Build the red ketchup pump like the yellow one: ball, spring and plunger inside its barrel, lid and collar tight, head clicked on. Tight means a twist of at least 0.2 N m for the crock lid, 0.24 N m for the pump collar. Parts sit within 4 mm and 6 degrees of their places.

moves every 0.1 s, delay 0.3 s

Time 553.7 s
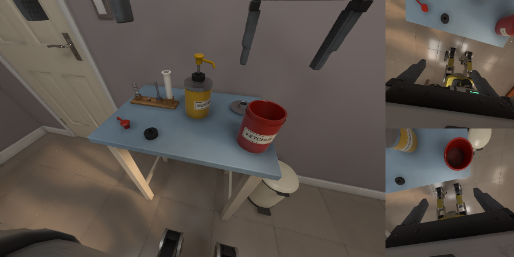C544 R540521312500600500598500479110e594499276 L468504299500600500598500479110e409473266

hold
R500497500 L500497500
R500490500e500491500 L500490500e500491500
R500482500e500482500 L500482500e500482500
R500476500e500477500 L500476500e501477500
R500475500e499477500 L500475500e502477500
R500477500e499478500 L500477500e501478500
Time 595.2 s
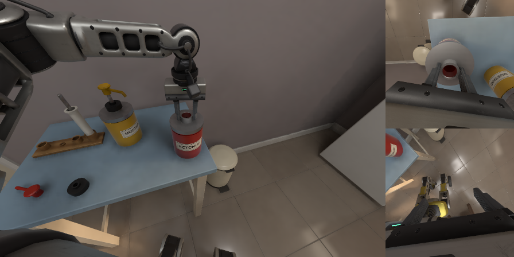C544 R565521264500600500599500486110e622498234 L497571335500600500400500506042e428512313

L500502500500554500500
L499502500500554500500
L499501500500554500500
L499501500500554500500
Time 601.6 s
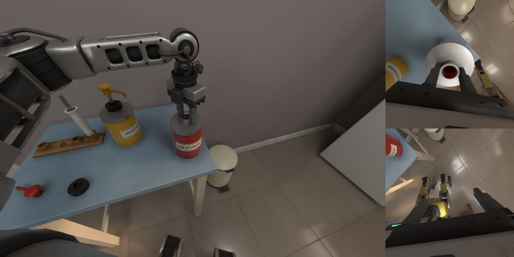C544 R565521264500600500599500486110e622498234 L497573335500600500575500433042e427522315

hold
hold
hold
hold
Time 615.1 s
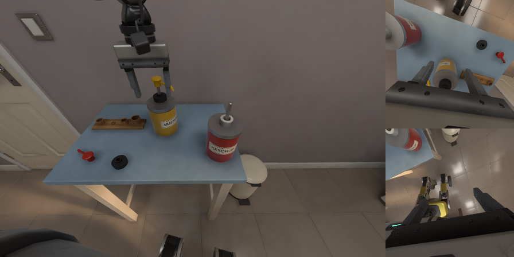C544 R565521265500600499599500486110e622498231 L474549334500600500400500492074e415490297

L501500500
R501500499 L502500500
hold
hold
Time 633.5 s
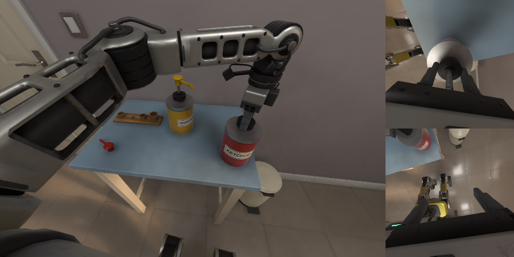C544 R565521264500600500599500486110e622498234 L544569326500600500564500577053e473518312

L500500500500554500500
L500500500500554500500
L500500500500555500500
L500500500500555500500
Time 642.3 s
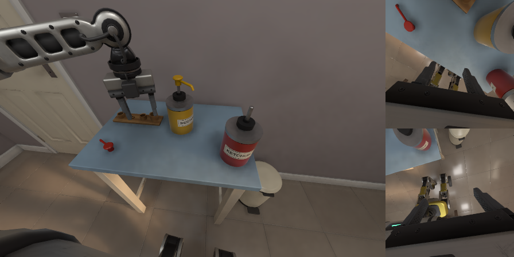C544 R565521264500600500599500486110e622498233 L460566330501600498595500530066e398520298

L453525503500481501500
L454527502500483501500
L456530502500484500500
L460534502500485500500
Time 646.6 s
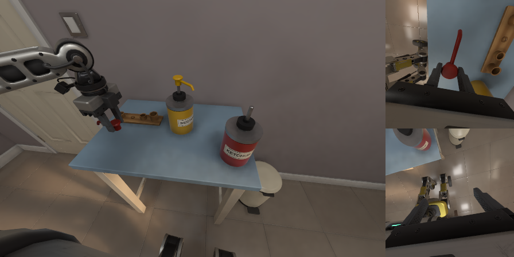C544 R565521264500600500599500486110e622498234 L438575331502600500519500598037e383528281

L549476499500474500500e532480529
L550477498500474500500e535478527
L551478498500473500500e538479525
L551480497500473500500e541481523
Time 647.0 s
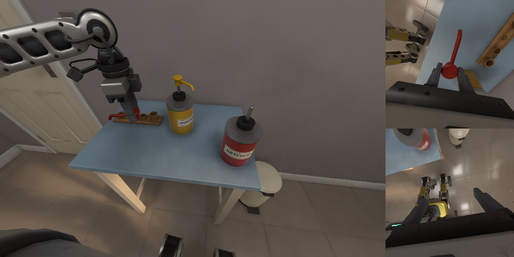C544 R565521264500600500599500486110e622498234 L459563330502600500483500599037e394522294

L551481498500473500500e545480520
L552482498500474500500e546480516
L552483497500476500500e548480512
L552485497500477500500
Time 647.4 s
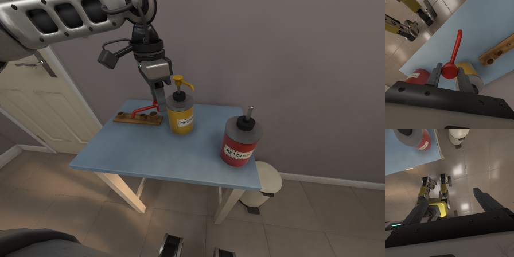C544 R565521264500600500599500486110e622498234 L481554329501600501447500585037e411512305

L553486498500478500500
L553486498500480500500
L553487498500482499500
L554489497500484499500
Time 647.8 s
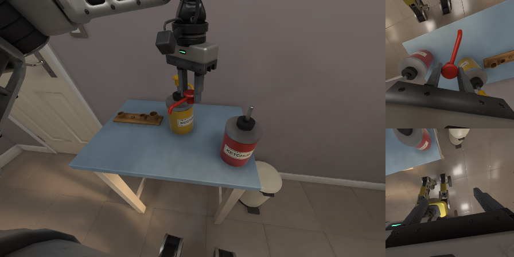C544 R565521264500600500599500486110e622498234 L503547328500600500420500560037e431504311

L554491497501485500500
L552493498501486500500
L543499498500489500500
L531505499500492499500
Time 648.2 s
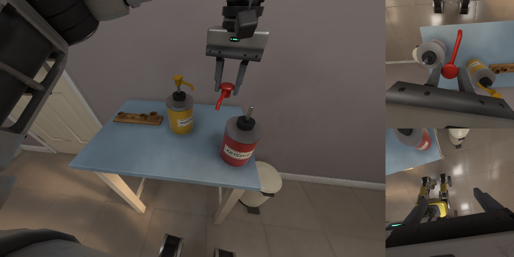C544 R565521264500600500599500486110e622498234 L527542327500600499407500537037e455500310

L517506500
hold
L500501501500500500500
hold
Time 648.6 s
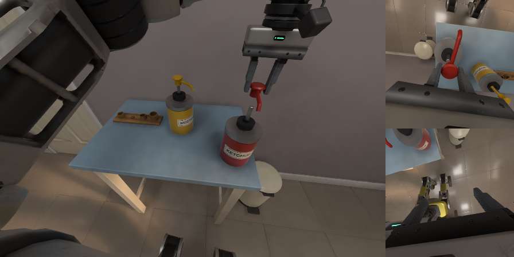C544 R565521264500600500599500486110e622498234 L543542326500600500403500523037e475500305

hold
hold
hold
L499510499501500500500
L499519499
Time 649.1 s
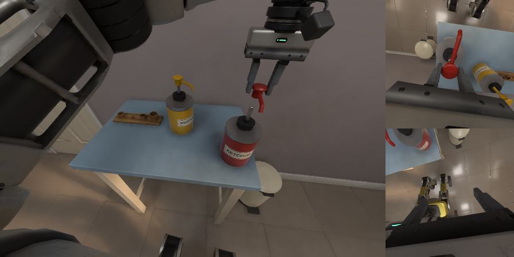C544 R565521264500600500599500486110e622498234 L544542326500600500403500523037e476501305

L500520500501500500500
L500515501
L500512500
L500511500
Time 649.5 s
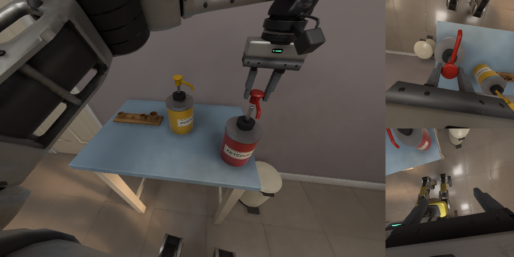C544 R565521264500600500599500486110e622498234 L544547326500600501403500523037e475502306

L500511500
L500514500
L500516500500500501500
L500517501
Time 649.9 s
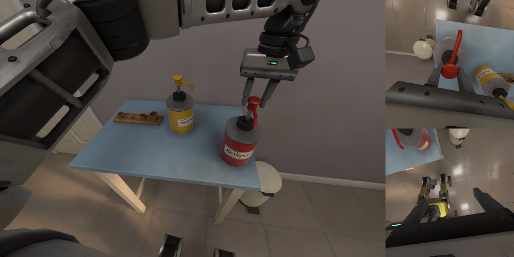C544 R565521264500600500599500486110e622498234 L544552326500600501403500523037e474504308

L500516500
L500515500
L500507501
L500500500
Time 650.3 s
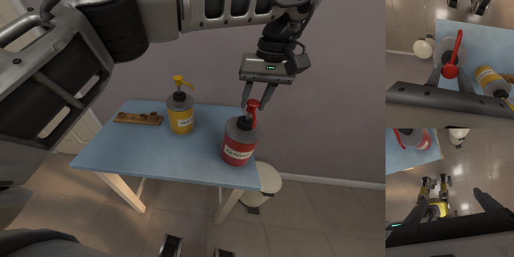C544 R565521264500600500599500486110e622499234 L544554326501600502402500522037e474505309

L500499500
hold
hold
L500499500
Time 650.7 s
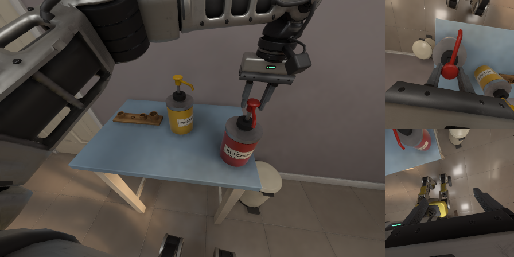C544 R565521264500600499599500486110e622498233 L544554326500600501403499522037e474505308

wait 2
L500499500500500500523
hold
L500500500
hold
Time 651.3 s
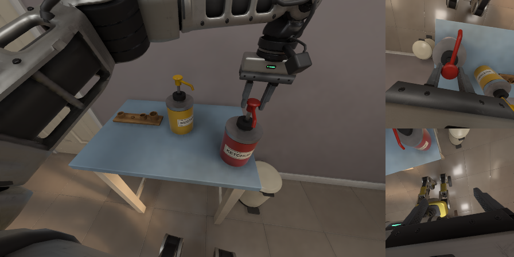C544 R565521264500600500599500486110e622498234 L544554326500600501403499523037e474505308

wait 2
L500490500
L499478499
L496467496
L490462491
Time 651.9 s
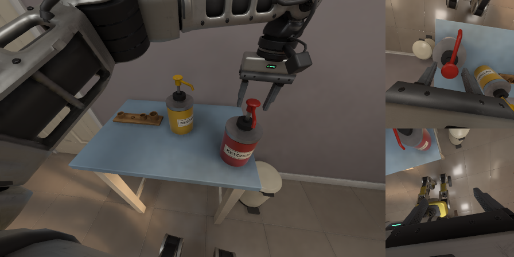C544 R565521264500600500599500486110e622498234 L544553326500600501403499523060e474505308

L479468483
L472478476
L474489478
L481496483
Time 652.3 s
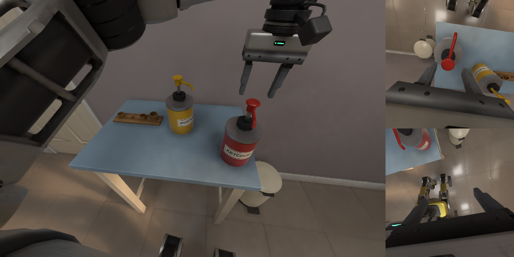C544 R565521264500600500599500486110e622498234 L541541324500600501403499522060e473499305

L490500491
hold
hold
hold
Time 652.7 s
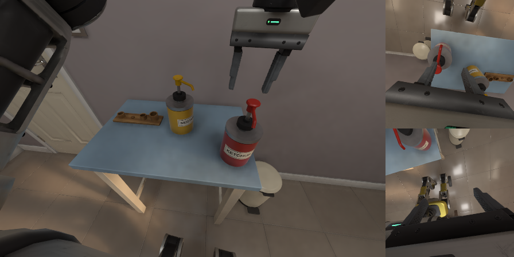C544 R565521264500600500599500486110e622498234 L531535315500600502403499523060e461494306

hold
hold
hold
hold
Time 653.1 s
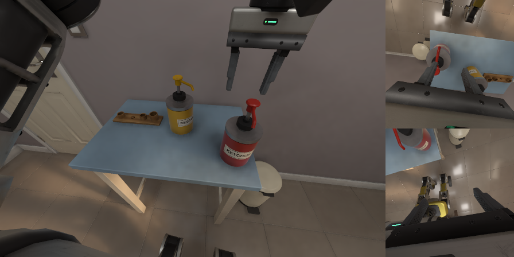C544 R565521264500600500599500486110e622498234 L530535315500600501403499522060e460494306

hold
hold
hold
hold
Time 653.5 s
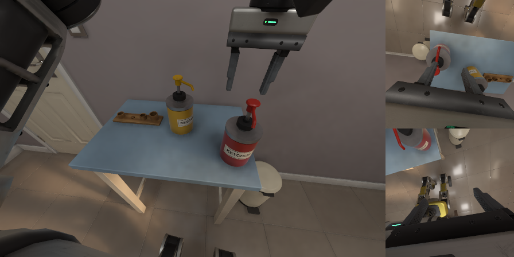C544 R565521264500600500599500486110e622498234 L530535315499600501403499523060e460494306

done
